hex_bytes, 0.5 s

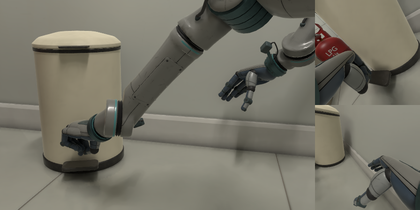R 217 215 873, -49 86 -13, -35 -6 94, 93, tips 15 -10 122, 21 103 119, 4 105 123, -13 105 119, -28 101 98. L -202 333 763, -29 92 26, 70 39 -60, 0, tips 22 -45 80, 18 -50 119, 6 -36 86, -9 -31 78, -20 -32 71. Camera 413, 0 25 97, 100 0 0

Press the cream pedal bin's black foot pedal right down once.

80080080080080080000080080080080080080080080080080080080080080080081385A996800800800FFF800800800800800800800800800800800800800800800
